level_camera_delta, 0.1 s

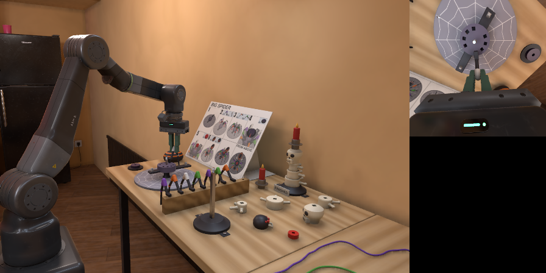R -116 324 1204, 0 100 1, -93 0 36, 12. Base. Camera 427, 0 22 98, 100 -2 0

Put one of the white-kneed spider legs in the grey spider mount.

R500510500501500500488 B500500500
